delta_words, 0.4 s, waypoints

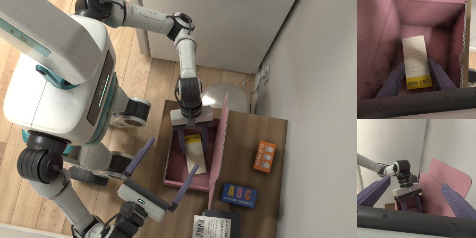R -10 990 164, 52 16 84, 85 1 -53, 128. L 59 1238 228, 8 84 -54, -99 0 -14, 59. Base. Camera 1262, 1 97 26, 100 -1 0

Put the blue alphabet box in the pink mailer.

R right 4 up 4 away 1 tipaway 0 L up 6 away 1 tipaway 0 open 11 B500500500
